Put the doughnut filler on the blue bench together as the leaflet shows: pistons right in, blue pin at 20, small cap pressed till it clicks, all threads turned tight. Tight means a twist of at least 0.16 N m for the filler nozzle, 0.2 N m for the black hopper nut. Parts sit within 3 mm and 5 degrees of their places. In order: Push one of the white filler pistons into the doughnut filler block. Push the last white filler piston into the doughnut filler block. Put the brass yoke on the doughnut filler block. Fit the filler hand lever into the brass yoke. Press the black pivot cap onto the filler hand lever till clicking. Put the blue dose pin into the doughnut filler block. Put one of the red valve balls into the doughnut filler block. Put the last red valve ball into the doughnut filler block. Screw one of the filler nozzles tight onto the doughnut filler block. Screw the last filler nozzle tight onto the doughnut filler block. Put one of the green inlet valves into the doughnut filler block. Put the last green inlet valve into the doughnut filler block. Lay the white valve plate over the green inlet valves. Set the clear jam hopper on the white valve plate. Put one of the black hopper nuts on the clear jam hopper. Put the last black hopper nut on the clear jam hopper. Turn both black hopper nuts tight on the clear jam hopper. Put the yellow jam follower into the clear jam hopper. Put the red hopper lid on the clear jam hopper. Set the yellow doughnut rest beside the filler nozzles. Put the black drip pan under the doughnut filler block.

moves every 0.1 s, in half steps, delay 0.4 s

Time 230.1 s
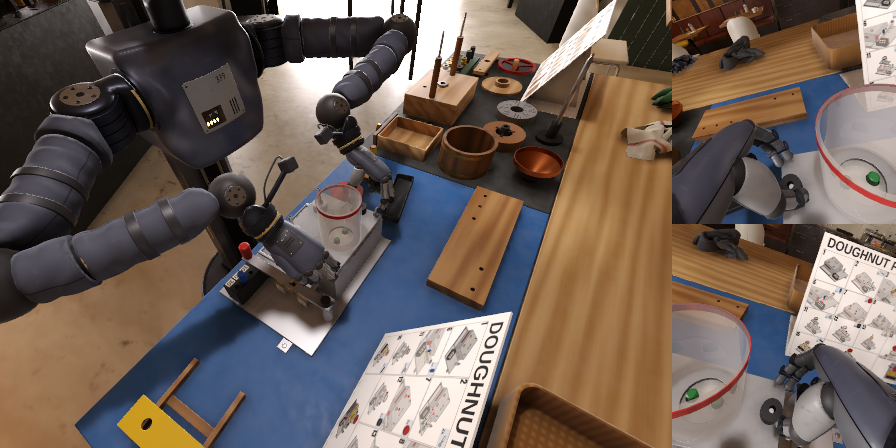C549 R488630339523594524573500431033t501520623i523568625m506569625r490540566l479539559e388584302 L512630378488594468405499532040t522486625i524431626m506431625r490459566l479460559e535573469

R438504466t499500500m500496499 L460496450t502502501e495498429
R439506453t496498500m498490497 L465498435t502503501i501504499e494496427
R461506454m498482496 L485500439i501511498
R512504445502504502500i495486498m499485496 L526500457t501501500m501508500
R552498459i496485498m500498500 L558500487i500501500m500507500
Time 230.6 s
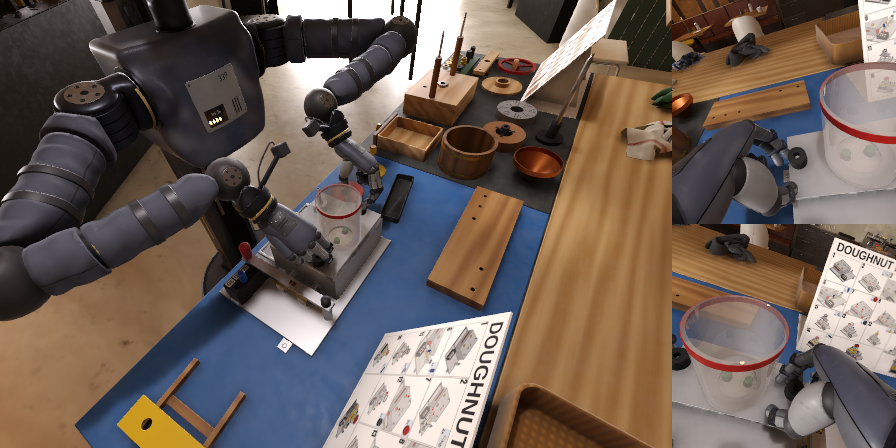C549 R483630348524594524574499432034t519526624i524569625m509582628r490540566l479539559e390584302 L505630383490594467405500530031t513473624i522423627m506430625r490459566l479460559e535574471

R561500503i499496499m500503501 L555502529i500499501m500502500
R550500532i501501501e561504503 L538502550m500499500e507494561
R540498530i501503501m500502501e554502504 L533500546
R524504540500500498500t513504501e540504503 L515500544t489494499
R486506571t516507502 L470502551500498500500t487488498
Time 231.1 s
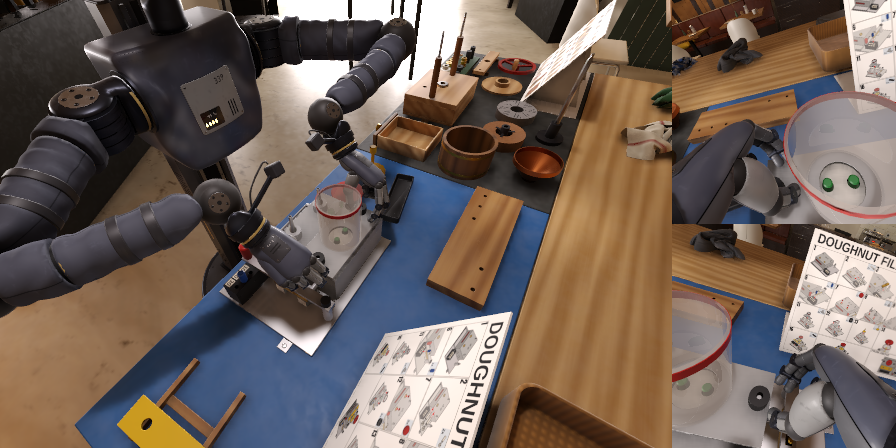C549 R484631336524594525572500431027t515524624i523567625m506566624r490540566l479539559e383583302 L510630373489594468405500532029t516476625i524432625m506432625r490459566l479460559e534574463

R460504569t522508502 L445502533t490487498
R449502509t511504500 L449500489t498497500
R443504463t501499500 L462498448t502501501e497498432
R437506451t497498500 L464498432500504500500e492498426
R457506443m495485496 L482498432i502507499e493500447
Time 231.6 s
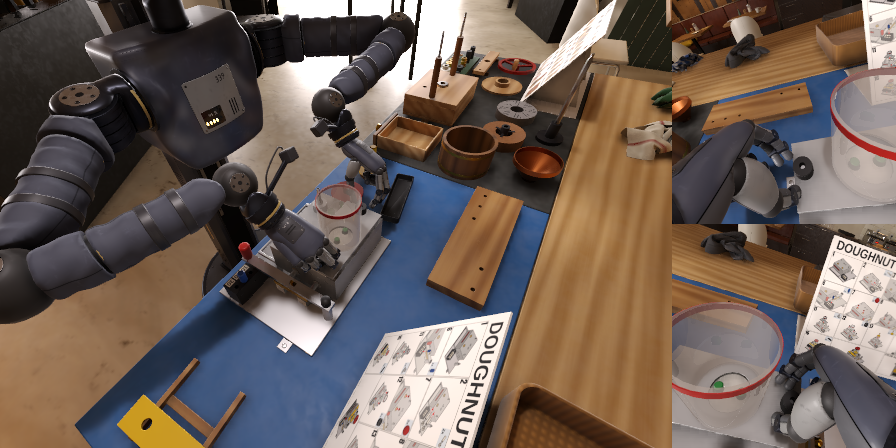C549 R487630348523594525573500432030t512524624i524569626m506569625r490540566l479539559e393584302 L508631385489594467405500531030t514476624i524431626m506431625r490459566l479460559e535574475

R505506423m493477494 L520496439i501509498m502500501e499496487
R533506425i494494498m496476493 L546500467m502504500
R543500483502506500500i496494499m499491497 L542500514i501500500
R550498532i499499500m501502501e563502502 L536502551i500499500
R550496540i500501500m501506503 L537500555
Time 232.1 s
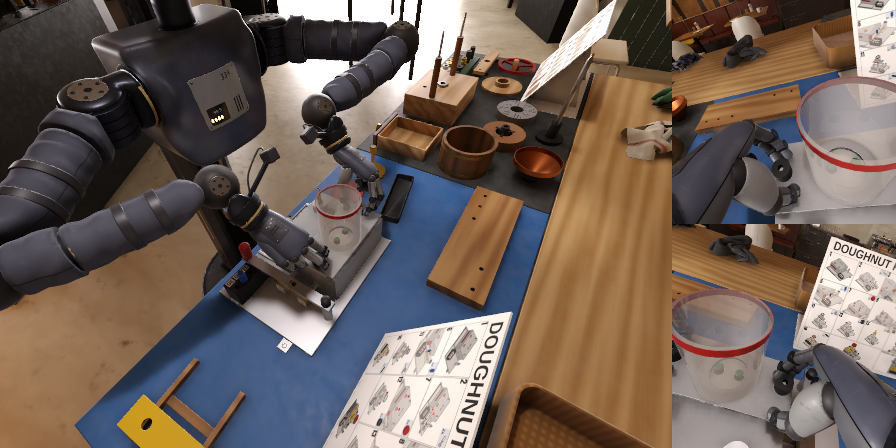C549 R481630344524594526576499435038t515525624i530575627m508580627r490540566l479539559e381583301 L506630376489594467405500530031t514475625i523430626m505428625r490459566l479460559e534574462

R527500543500500500500t510501501 L515500551t492498499i499499500
R485504568500498498500t519504502m500503501 L467504556502498500500t484495499
R464504570500488498500t524503503 L444512541502490500500t481496499e500504471
R471504518500472500500t521502502e450490495 L463510492500470500500t486500499
R481504467502456502500t503500500 L486498454502456498500t497501500
